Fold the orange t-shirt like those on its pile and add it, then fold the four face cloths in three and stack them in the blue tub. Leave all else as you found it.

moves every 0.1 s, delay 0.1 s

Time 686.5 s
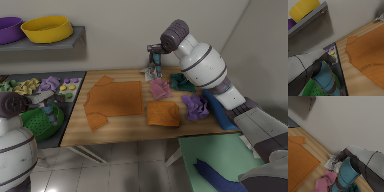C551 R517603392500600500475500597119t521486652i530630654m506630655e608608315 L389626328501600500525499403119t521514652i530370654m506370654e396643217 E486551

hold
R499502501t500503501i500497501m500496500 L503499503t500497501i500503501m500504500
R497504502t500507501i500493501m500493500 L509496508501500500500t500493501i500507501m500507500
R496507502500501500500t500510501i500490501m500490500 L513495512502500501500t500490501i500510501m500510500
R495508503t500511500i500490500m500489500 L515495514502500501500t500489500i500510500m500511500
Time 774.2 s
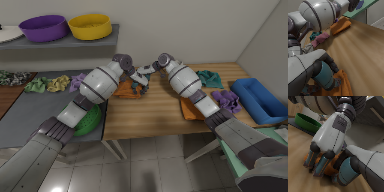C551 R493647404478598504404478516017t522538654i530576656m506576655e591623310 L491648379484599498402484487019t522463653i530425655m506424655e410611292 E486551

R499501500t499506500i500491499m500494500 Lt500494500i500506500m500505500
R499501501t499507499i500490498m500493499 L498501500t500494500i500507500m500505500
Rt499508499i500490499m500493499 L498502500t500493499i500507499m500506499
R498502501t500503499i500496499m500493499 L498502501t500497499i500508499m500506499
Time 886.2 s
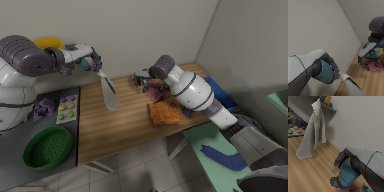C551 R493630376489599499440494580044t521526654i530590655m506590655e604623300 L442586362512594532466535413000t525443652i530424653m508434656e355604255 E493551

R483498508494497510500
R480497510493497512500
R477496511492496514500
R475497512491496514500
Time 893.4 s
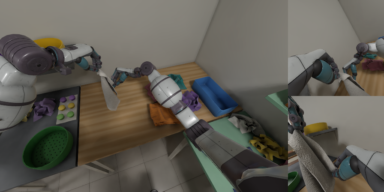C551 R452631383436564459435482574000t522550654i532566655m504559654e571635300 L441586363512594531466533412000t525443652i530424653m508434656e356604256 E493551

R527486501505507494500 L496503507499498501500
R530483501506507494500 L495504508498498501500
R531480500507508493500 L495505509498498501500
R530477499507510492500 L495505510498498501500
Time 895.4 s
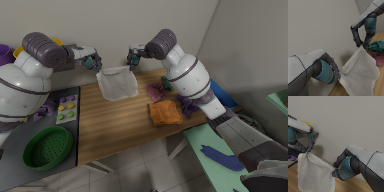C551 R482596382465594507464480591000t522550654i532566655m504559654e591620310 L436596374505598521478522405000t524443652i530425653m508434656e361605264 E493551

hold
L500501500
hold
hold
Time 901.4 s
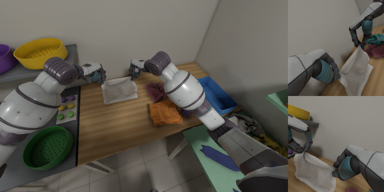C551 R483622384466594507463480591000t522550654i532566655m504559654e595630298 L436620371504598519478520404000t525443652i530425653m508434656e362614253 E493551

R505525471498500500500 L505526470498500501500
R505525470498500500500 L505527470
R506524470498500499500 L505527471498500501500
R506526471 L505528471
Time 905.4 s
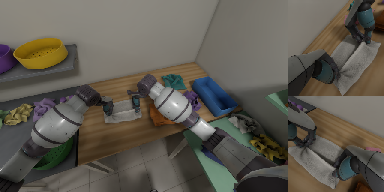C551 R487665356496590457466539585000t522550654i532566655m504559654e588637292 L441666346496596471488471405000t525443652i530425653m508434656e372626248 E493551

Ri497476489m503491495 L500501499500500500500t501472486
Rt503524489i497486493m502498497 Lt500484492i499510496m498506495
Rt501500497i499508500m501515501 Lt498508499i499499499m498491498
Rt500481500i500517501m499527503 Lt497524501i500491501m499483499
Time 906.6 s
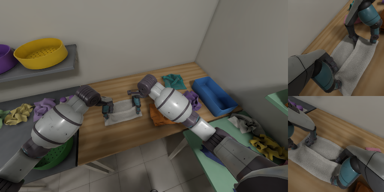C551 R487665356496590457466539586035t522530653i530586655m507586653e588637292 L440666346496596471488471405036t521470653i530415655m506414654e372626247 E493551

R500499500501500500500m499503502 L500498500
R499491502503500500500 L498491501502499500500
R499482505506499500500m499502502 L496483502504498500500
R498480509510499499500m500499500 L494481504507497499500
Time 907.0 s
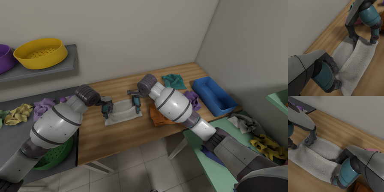C551 R487661357496592461466535587036t522530653i530586655m506589655e589636292 L440662347497596474490473404036t521470653i530415655m506414654e371626247 E493551

R497485512513499499500m500497499 L492485506509496499500
R495492517515500498500e503495505 L490492510511494500500
R494496522516501498500 L488496515512492500500
R494499525516501498500 L488500517512492500500
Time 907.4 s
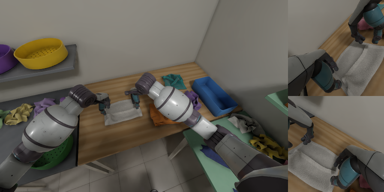C551 R485657366498598481466517593035t522530653i530586655m506586655e590634295 L436658352499599488498488401036t521470653i530415655m506414654e369626242 E493551

R494501524514501499500 L489502517511492500500
R495501520512501499500 L490501515509494500500
R496501516509501499500 L492500512506496500500
R498500509 L496500507504498500500
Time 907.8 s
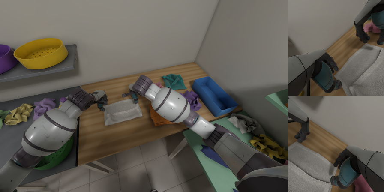C551 R483657375500600498468502595035t522530653i530586655m506586655e588634295 L432658359500600501507501400036t521470653i530415655m506414654e370627239 E493551

R499500503502500500500
hold
hold
hold
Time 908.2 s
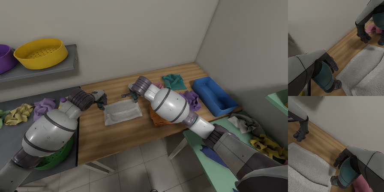C551 R483657376500600500468500595035t522530653i530586655m506586655e588634295 L431658360500600502508502400036t521470653i530415655m506414654e370628238 E493551

hold
R500504500 L500504500
R499508500 L501508500
R498513501 L501513500
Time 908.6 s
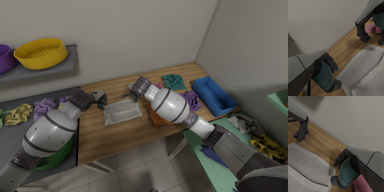C551 R483659376500600500468500595035t522530653i530586655m506586655e588635295 L432660359500600502508502400036t521470653i530415655m506414654e371628238 E493551

R498516501 L500516501
R497518501 L500518501
R497517501 L501518501
R498513502 L501514500
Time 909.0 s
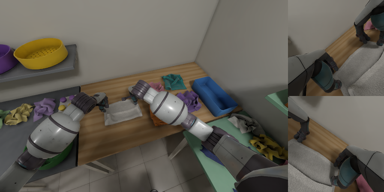C551 R482666376500600500468500595035t522530653i530586655m506586655e587637293 L432667360500600502508502400036t521470653i530415655m506414654e372630236 E493551

R499510501 L500511500
L500506500t500499500
R500504500
hold
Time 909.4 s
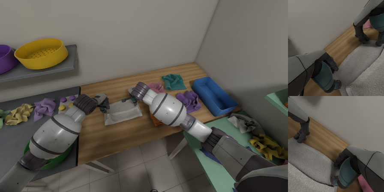C551 R481668377500600500468500595034t521530653i530586655m506586654e586637293 L432669360500600502508502400035t521470653i530415655m506414654e373631237 E493551

hold
Ri500498500m500499500 Lt501498500i500503500m500502500
Rt500504500i500495500m500496500 Lt501495500i500506500m500505500
Li500506500
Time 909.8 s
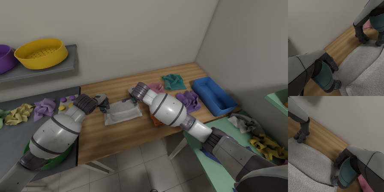C551 R481668377500600501468499595033t521531653i530584655m506584654e586637293 L432669360500600502508502400033t521469653i530417655m506416654e373631237 E493551

Ri500495500m500496500 L499505501t501500500i500507500m500505500
Rt500504500i500495500m500496500 Li500507500m500505500
Ri500495500m500496500 Li500507500m500505500
Rt500504501i500494500m500496501 Li500507499m500505500
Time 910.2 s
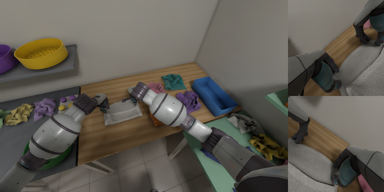C551 R481668377500600501468499595023t521535653i530579655m506579654e586637293 L432669360500600502508502400026t521470653i530425655m506422654e373630237 E493551

Rt500504500i500494500m500496501 Lt500499500i500507499m500505500
Rt500505500i500494500m500496501 L500505500i500507500m500505500
Rt500507500i500493500m500495500 Li500505500m500505500
Ri500493500m500494500 Li500506500m500505500
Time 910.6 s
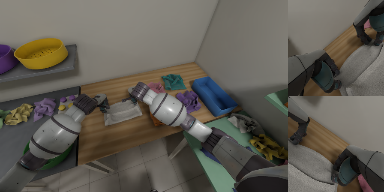C551 R481668377500600501468499595014t521539654i530573655m506574655e586637293 L432669360500600502508502400019t521470653i530432655m506429655e373631237 E493551

Rt500507499i500492499m500494499 Li500507499m500505500
Rt500503499i500492499m500495500 Lm500505500
Ri500493499m500495500 Lm500505500
Ri500498499m500496500 Lm500505500
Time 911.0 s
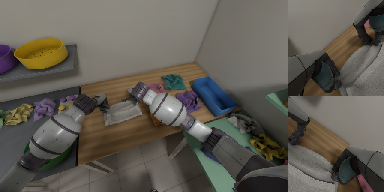C551 R481668377500600500468500595005t521540654i530566656m506567654e586637293 L432669360500600502508502400013t521470653i530438655m506435655e373631237 E493551

Rm500495500 Lt500496500m500502500
Rm500495500 Lt501483497i499508497m500503498
Rt500504499i500498499m500501500 Lt503470492i499517493m500507496
Rt502516496i499489497m500497498 Lt504463487i498522489m501510494
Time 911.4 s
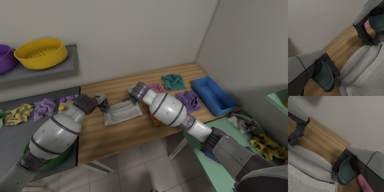C551 R481668377500600500468500595004t521540654i530566655m506563655e586637293 L432669360500600502508502400001t521461652i530442653m506439653e373631237 E493551

Rt503529490i499481493m501493496 Lt504467488m501510496
Rt505537485i499476489m501490495 Lm501508496
Ri498477489m501490495 Lt504468488m500509496
Rm501490495 Lt504467487m500510495
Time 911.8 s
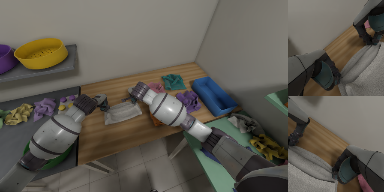C551 R481668377500600500468500595000t521545653i530561654m506563654e586637293 L432669360500600502508502400000t521459652i530443653m506441653e373631237 E493551

Rt505535485i499478490m501489495
Lt504467487
Lm503507496
Rt505535485i499478490m501488494
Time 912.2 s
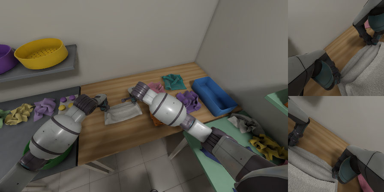C551 R481667377500600500468500595000t520546653i529560654m506562654e586637293 L432669360500600502508502400000t521458652i530443653m505443652e373631237 E493551

Lm502508496
Rt505535485
hold
Lt504467487
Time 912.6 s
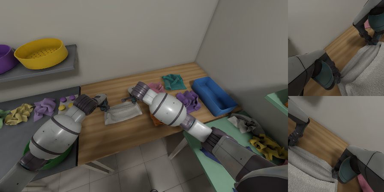C551 R481667377500600500468500595000t521545653i529556652m509562654e586637293 L432669360500600502508502400000t522458652i530443653m506442653e373631237 E493551

hold
hold
hold
R501499499502500500500e506499500 L500497500501500500500
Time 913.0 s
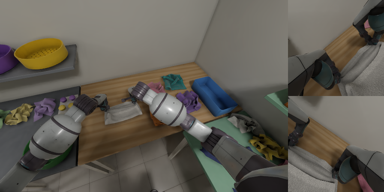C551 R481667377500600500468500595000t520545653i529556653m509561654e586637293 L432669360500600502508502400000t522458653i530443653m506442653e373631237 E493551

R502492498504500501500 L500491498503500501500
R502486495505500502500 L500485496505500501500e493496492
R502481492506500502500t507534485 L501481493507500501500e493495489
R503482487508500503500 L503482488508500501500i498517491e494497482
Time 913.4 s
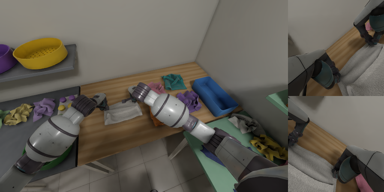C551 R482661375498600507468492595000t519547653i529557653m508558653e590637291 L432663358499600509508509401000t522455652i530444652m506442653e371629233 E493551

R505486484510500503500 L504487484510500500500e496500475
R506490479512500504500 L505491481512500501500e497501468
R507493475512500504500t505527489i499488493m498498497 L506495478512500501500
R507498473512500504500i499489493 L506499476512500501500
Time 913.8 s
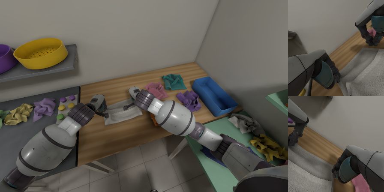C551 R484656367492597523469475592000t519548652i531558653m508559653e598639281 L434658352498597525508525403000t522455652i530444653m505442653e369630221 E493551

R507504474511500504500t505527489i498488493m499496497 L506504476512500501500
R507510477509500503500 L506509479510500501500
R506512480508500502500t505518493i504490496m500498499 L506511483508500501500
R505514484507500502500t504510496i504495498m499500500 L504513487506500501500
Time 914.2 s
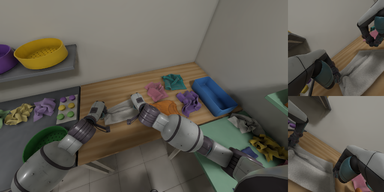C551 R487658359488592537471461587000t518550652i527561653m506560652e605642267 L436660344497592539507539408000t522455652i530444653m505442653e372632205 E493551

R503513487505500502500t503503499i503500500m499503501e510502480 L503512489505500500500
R502508492t502497500i501503501m500504502e506500490 L502507494503500500500
R501504497501500500500
Rt501498500m500501501 L500501500
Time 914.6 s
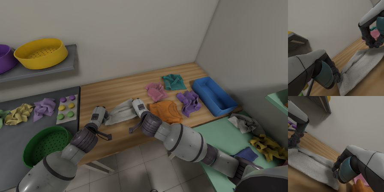C551 R487661355486590541471456585000t520548652i531564654m505564654e607643262 L437662341496590543507544410000t522455652i530444653m505442653e375633199 E493551

Rt501505498i500497499m500498499
Rt502518494i499488495m501493497
Rt504529487i498481490m501490494
R499499502499499499500t504522490i498486492m501495496
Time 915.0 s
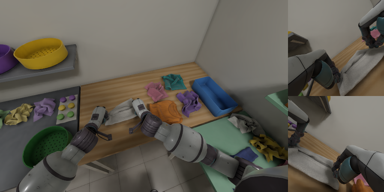C551 R487662355486590541471456585000t519553650i530562654m506561653e607643261 L437663341496590543507543410000t522455652i530444653m505442653e375633199 E493551

R498496505497496499500t502500498i501504499m500510501
R497493508496494498500t502476502i503521502m499521502
R496491509495492498500t500466503i502525502m499524502
R494491511494490497500t500472503i500525502m500517501 L500501500
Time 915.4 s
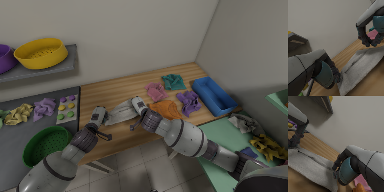C551 R486659357485592536463461585024t520535652i531580655m505580654e609639269 L437663341496590543507543410000t522455652i530444653m505442653e375633199 E493551

R493491514493488497500t500487501m501512500
R491492517492486496500t501498501i499505500
R490493519491485495500
R489496521490484494500i499499499m500501500
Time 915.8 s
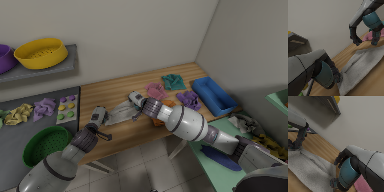C551 R482656364486596523445473579049t521523653i531593655m506592654e610630286 L437663341496590543507543410000t522455652i530444653m505442653e375633199 E493551

R489499521490484493500t500501500
R489502520491485493500
R489504518492486494500t500501500
R490505516493488495500t501501500i500499500e488480531
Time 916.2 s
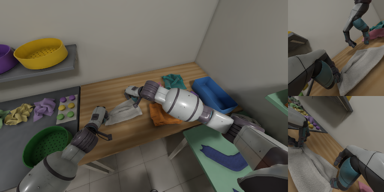C551 R478657371493599508427489568047t521524653i530592655m506592654e606620303 L437663341496590543507543410000t522455652i530444653m505442653e375633199 E493551

R492505514495489495500
R494505512496491496500
R494505510496493497500
R496505506497496498500
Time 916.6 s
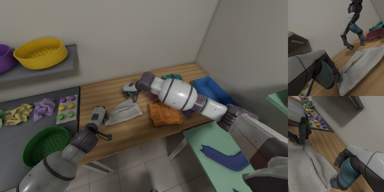C551 R475659376499600501418498557047t521524653i530591655m506592654e600614312 L437663341496590543507543410000t522455652i530444653m505442653e375633199 E493551

R498502503499498499500
L500500500
hold
hold
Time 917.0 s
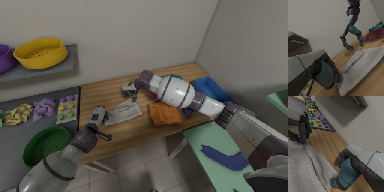C551 R475660377500600500417500556046t521524653i530591655m506592654e599613313 L437663341496590543507543410000t522455652i530444653m505442653e375633199 E493551

hold
R500503500
R501506499
R502510499
